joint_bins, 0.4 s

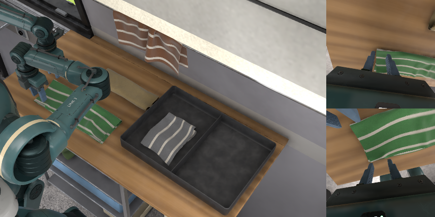R joints 83 -8 -95 92 82 -90 101, 323 122 59, 3 -5 -100, -1 -100 5, 40. L joints 103 39 -117 104 99 -68 -120, 438 162 59, -5 -5 -100, 0 -100 5, 31. Torso joints 380. Base. Camera -254 -878 1290, 50 38 -78, 60 -80 0

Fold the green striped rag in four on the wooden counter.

121 111 124 101 123 132 120 92 122 126 126 126 123 133 129 72 128 128 128 128
